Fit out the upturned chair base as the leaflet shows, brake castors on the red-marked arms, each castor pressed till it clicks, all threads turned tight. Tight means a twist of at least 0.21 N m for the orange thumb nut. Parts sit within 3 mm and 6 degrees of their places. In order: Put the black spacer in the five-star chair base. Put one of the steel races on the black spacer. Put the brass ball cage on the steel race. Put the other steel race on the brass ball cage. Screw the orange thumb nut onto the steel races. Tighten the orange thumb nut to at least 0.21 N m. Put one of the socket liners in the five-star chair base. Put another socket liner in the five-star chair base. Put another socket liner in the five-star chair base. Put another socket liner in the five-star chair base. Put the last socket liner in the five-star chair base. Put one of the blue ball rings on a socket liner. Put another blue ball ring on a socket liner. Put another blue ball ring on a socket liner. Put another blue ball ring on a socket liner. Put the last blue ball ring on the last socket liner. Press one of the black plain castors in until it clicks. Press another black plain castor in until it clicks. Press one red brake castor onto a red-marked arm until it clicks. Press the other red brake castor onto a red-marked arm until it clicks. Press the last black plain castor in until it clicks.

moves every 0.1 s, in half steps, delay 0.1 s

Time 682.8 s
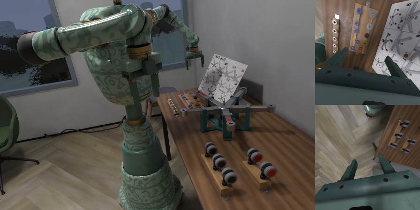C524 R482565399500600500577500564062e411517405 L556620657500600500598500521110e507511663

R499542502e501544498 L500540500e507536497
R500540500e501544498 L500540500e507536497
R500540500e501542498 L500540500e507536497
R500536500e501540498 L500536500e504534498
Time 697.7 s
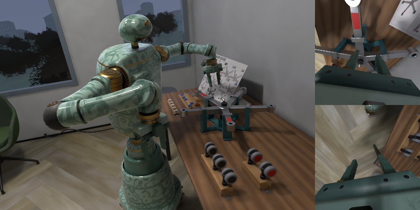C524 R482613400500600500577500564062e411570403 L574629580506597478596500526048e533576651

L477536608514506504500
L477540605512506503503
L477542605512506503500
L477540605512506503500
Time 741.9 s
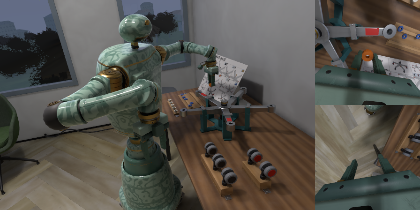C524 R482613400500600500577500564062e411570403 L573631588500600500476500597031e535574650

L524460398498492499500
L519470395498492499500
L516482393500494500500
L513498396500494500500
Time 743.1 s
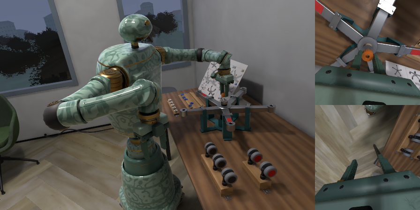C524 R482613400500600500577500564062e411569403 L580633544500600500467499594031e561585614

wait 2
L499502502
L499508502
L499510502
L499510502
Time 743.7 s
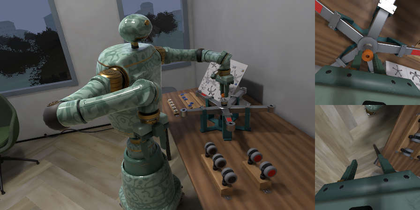C524 R482613400500600500577500564062e411569403 L580634545500600500467500594031e561585614

L499510502
L500510500
L500512500
L500512500
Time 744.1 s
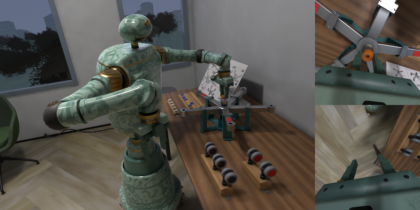C524 R482613400500600500577500564062e411569403 L580637545500600500467500594031e560587614

L499510502
L500510500
hold
L499498502
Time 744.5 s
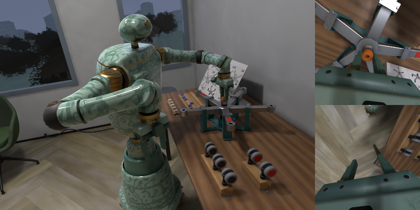C524 R482613400500600500577500564062e411569403 L580639545500600500467500594031e560588614

hold
hold
hold
hold
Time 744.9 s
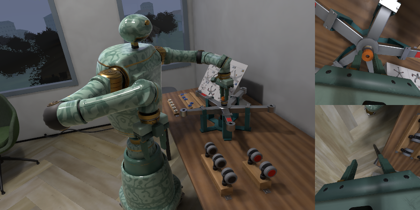C524 R482613399500600500577500564062e411569403 L580639545500600500467500594031e560587614

hold
L500498500500544500500
L500500500501590498500
L500500500501612498500
L499500502501612498500
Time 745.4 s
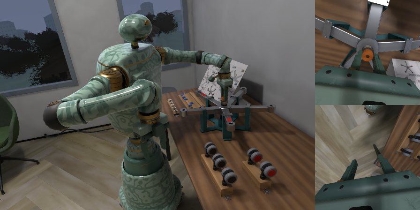C524 R482613400500600500577500564062e411569403 L580639545500600500497500600031e560589614

L501500503501612498500e495524497
L501500503503612499500
L501500503503612499500
L501500503501612498500
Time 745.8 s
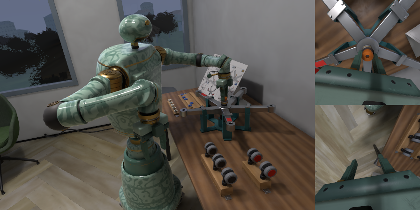C524 R482613399500600500577500564062e411570403 L580639545500600500578500563031e559594613

L501500503501612498500e493526491
L501500503502614497500
L501500503502614497500
L501500503502612497500e493524489
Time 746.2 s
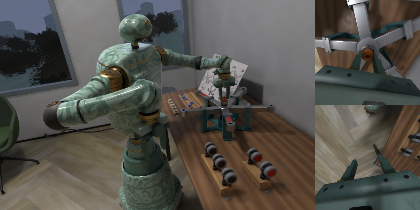C524 R482613399500600500577500564062e411570403 L580639544499600500600501496031e558598612

L501500503502612497500
L501500503501612498500
L501500503501612498500
L501500503501612498500
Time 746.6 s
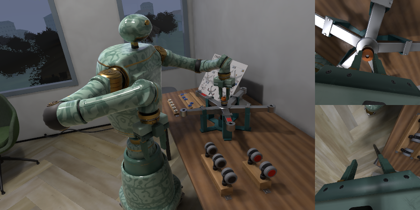C524 R482613399500600500577500564062e411569403 L580639544499600500566501425031e556603610

L501500503501612498500e498506499
L501500503499612497500
L501500503501612498500e499502502
L501500503501612498500e501496503
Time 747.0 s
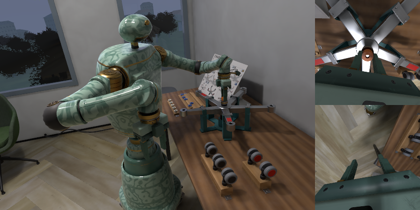C524 R482613399500600500577500564062e411570403 L580639544499600500490500400031e555605609

L501500503501614498500
L501500503501612498500e499500502
L501500503501612498500e502494504
L501500503501612498500
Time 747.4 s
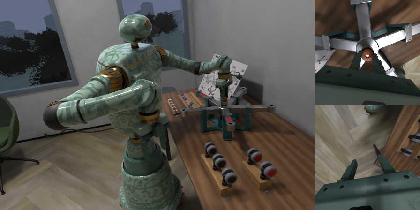C524 R482613399500600500577500564062e411569403 L580639545499600500421499439031e555605609

L501500503501614498500
L501500503501606498512
L501500503501568498500
hold
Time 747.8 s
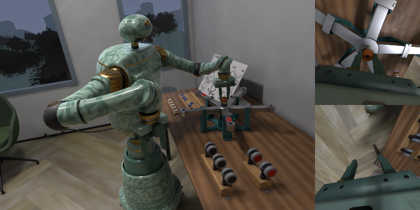C524 R482613399500600500577500564062e411570403 L580639545499600500402499521043e554608608

hold
L499498497500492500500
L498498499500454500500
L500498500498412499500
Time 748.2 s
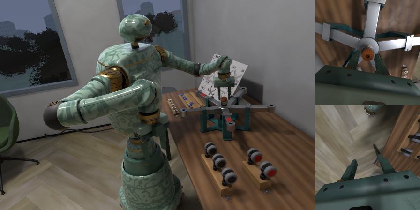C524 R482613400500600500577500564062e411570403 L580639545499600500402499520043e555607608

L499500502498390499500e506478513
L499498502500386500500
L498498499499386502500
L500498500497386501500
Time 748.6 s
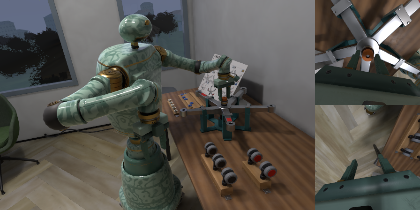C524 R482613400500600500577500564062e411569403 L580639545500600500411500454043e556603610

L500500500498386499500e507480509
L500498500500384500500
L500498500499386502500
L500498500497386501500
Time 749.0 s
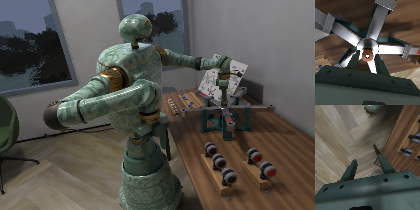C524 R482613400500600500577500564062e411570403 L580639545500600500474500403043e558598612

L497500501498386499500
L497498501500386500500e503484502
L500498500499386502500
L500500500499386502500
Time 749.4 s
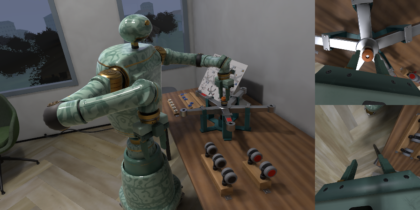C524 R482613400500600500577500564062e411570403 L580639545501600500554500416043e559593613

L499500502499386502500
L499498502500386500500
L500498500498384499500
L498498499498386499500
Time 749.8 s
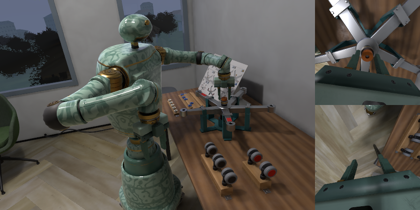C524 R482613400500600500577500564062e411569403 L580639545500600501599500483043e560588614

L498500499499386502500
L499500502499386502500
L500498500497386501500
L500498500497386501500
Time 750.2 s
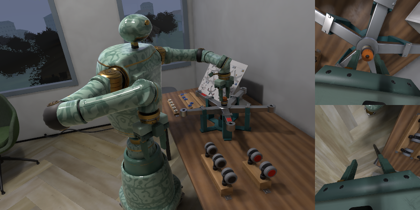C524 R482613400500600500577500564062e411569403 L580639545500600501579500561043e561584614

L499498502499384502500
L499498502500384500500e502488501
L500498500500386500500
L498500499499386502500
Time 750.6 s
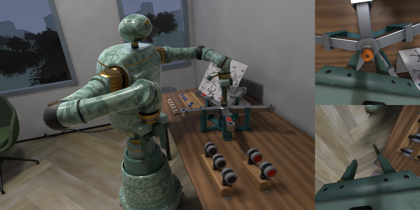C524 R482613400500600500577500564062e411569403 L580639545500600500507500600043e561581614

L500500500497386501500
L499500502498394499500
L499498502500432500500
L498498499500474500500
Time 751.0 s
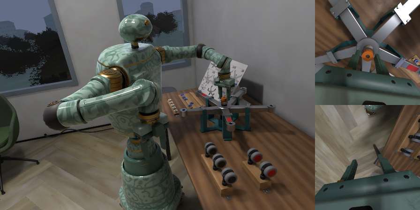C524 R482613400500600500577500564062e411569403 L580639545500600500432500574043e562577614

hold
L499500502500500500460
L499500502500502500460
L500498500500502500469
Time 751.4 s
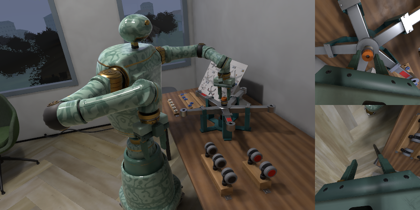C524 R482613400500600500577500564062e411569403 L580639545500600500424500565031e562577614

hold
hold
hold
L500500500500544500500
L499500502500590500500
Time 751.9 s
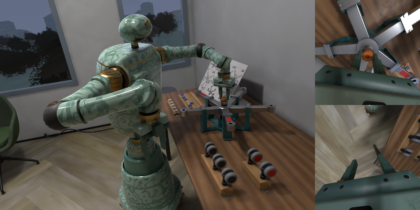C524 R482613400500600500577500564062e411569403 L580639545500600500425500566030e562577614

L499500502500612500500
L500500500501614498500
L500500500501612498500
L500500500501612498500
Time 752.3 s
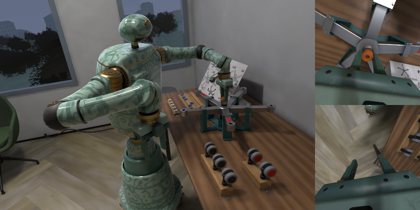C524 R482613400500600500577500564062e411569403 L580639545500600500487500599030e561580614

L500500500501612498500
L502500501501614498500
L502500501503614499500e497524498
L502500501503614499500
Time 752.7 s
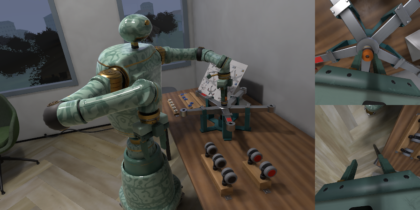C524 R482613400500600500577500564062e411569403 L580639545500600500563500577030e561583615

L500500500501612498500
L500500500501612498500
L500500500501612498500
L502500501501614498500
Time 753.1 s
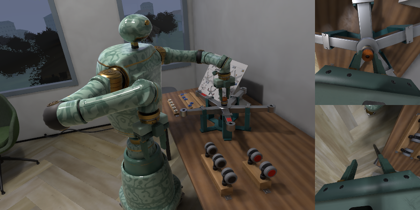C524 R482613400500600500577500564062e411569403 L580639545499600500600501506030e560588614

L502500501501614498500
L502500501499612497500
L502500501499612497500
L502500501499614497500e493526496
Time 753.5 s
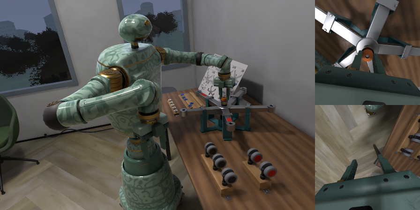C524 R482613399500600500577500564062e411569403 L580639545499600500565501424030e559592613

L502500501499612497500
L502500501499612497500
L502500501499612497500
L501500503499614497500e491528495
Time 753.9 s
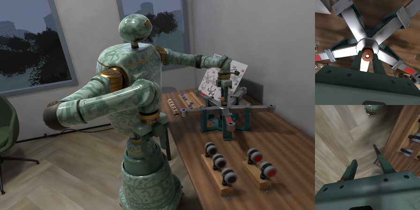C524 R482613399500600500577500564062e411569403 L580639545499600500499500400030e558596612

L501500503499612497500
L501500503501612498500
L501500503501612498500
L501500503501612498500e490530489
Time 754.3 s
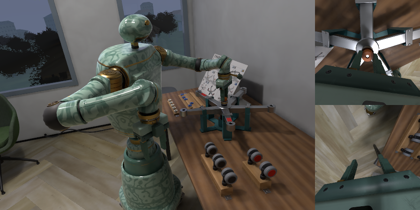C524 R482613399500600500577500564062e411570403 L580639544500600500426500432030e557601611

L501500503501612498500
L501500503501606498513
L501500503501568498500
L501500503501526498500
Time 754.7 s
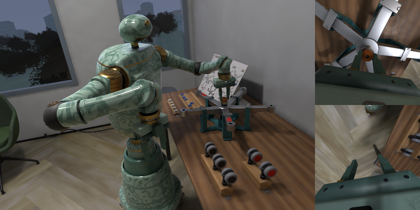C524 R482613399500600500577500564062e411570403 L580639544499600500400499506033e555606609

hold
L498498499500492500500
L500498500500454500500e502492504
L500498500500412500500
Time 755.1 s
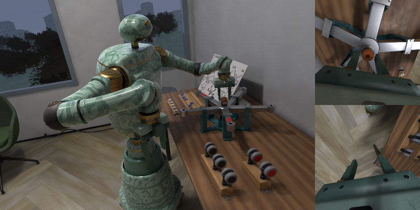C524 R482613400500600500577500564062e411570403 L580639545500600500401500516043e555607608

L500500500498390499500
L500498500497386501500
L497498501497384501500e505478510
L499498502499384502500
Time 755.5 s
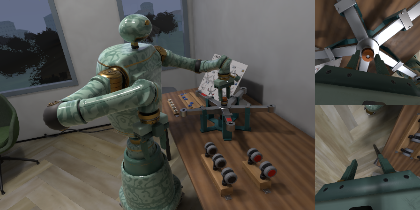C524 R482613400500600500577500564062e411570403 L580639545500600500415500447043e557602611

L498500499500386500500
L500498500500386500500
L500498500498386499500
L499498502497386501500
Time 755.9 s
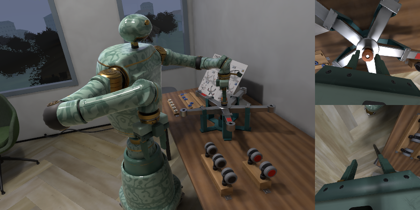C524 R482613400500600500577500564062e411569403 L580639545500600501483501401043e558596612

L499500502499386502500e504484505
L500500500499386502500
L498498499500386500500
L498498499500386500500
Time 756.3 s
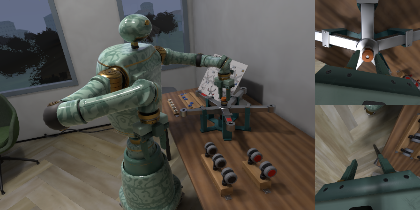C524 R482613400500600500577500564062e411569403 L581640545500600500569500428043e559591613

L500498500498386499500
L500498500497386501500
L499498502499386502500
L499500502499386502500
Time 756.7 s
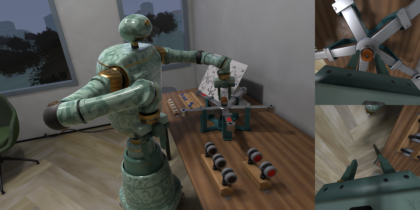C524 R482613400500600500577500564062e411569403 L580639545500600500600500502043e560587614

L500500500500386500500e502488501
L498498499498386499500
L497498501497386501500
L499498502497386501500
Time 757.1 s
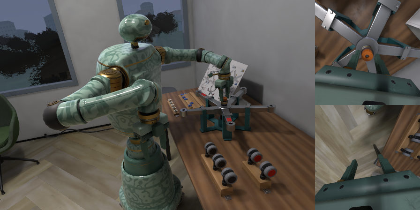C524 R482613400500600500577500564062e411569403 L580639545500600501573499568043e561584614

L499500502499386502500
L500500500499386502500
L498500499499386502500
L500498500500386500500
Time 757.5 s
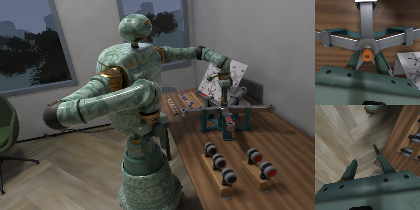C524 R482613400500600500577500564062e411569403 L580640545500600500489500599043e561580614

L500498500498384499500
L500498500498392499500
L499498502499432502500
hold
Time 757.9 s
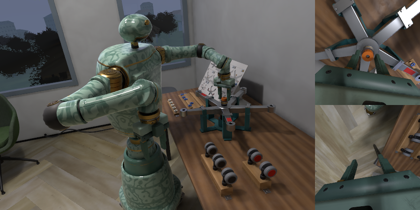C524 R482613400500600500577500564062e411569403 L581639545500600500422500562043e562576614

L497500501500496500500
L500500500501500498460
L500500500500500500460
L500500500500502500465
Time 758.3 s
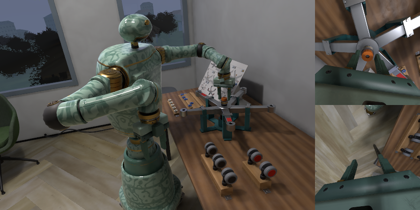C524 R482613400500600500577500564062e411569403 L580639545500600500419500558035e562576614

hold
hold
hold
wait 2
L500500500500546500500
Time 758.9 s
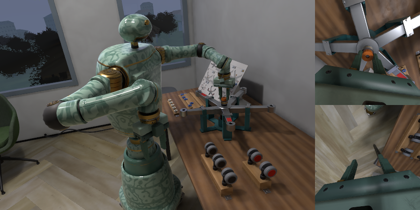C524 R482613400500600500577500564062e411569403 L580639545500600500419500559030e562576614

L500500500500592500500
L500500500500612500500
L500500500501614498500
L500500500501614498500
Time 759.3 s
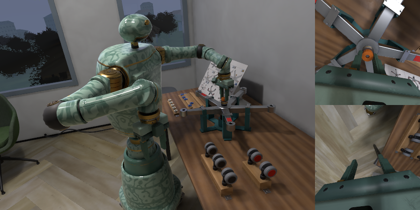C524 R482613400500600500577500564062e411569403 L580639545500600500469500595030e562578614

L500500500500614500500e497524501
L500500500500614500500
L499500502501614498500
L499500502501614498500
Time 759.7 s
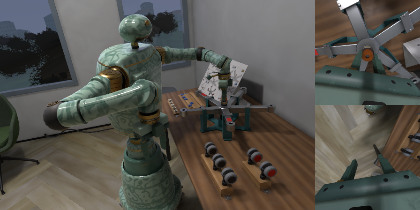C524 R482613400500600500577500564062e411570403 L580639545500600500550500587030e561583614

L499500502501614498500
L499500502503614499500
L500500500503616499500
L502500501501614498500
